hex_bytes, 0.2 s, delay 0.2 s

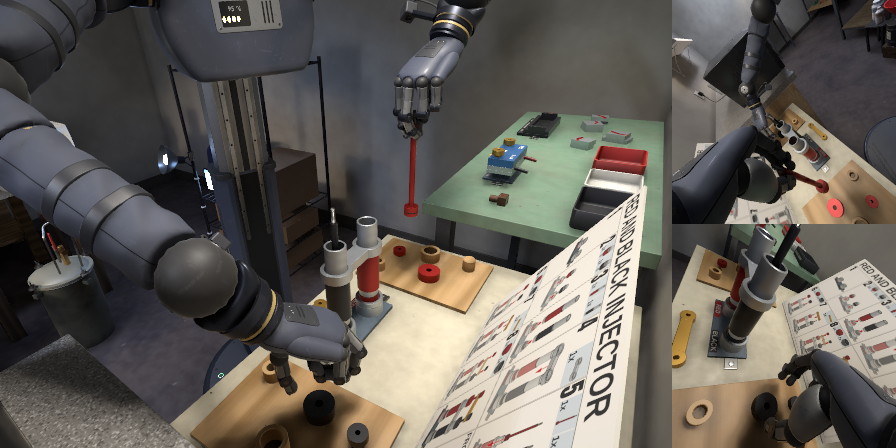R -47 401 344, 0 100 1, 95 0 32, 53, tips 15 13 124, 24 81 125, 6 80 125, -9 40 65, -22 39 60. L 119 173 634, 0 100 0, 73 0 68, 2, tips 15 -38 125, 24 -56 125, 7 -53 126, -10 -41 61, -21 -40 55. Base. Camera 475, -3 47 88, 100 6 0

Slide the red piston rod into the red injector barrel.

8007FA8018008008007278008008008008008008008008008008008008008008008396446A07F57F55DEFFF800800800800800800800800800800800800800800800800800800
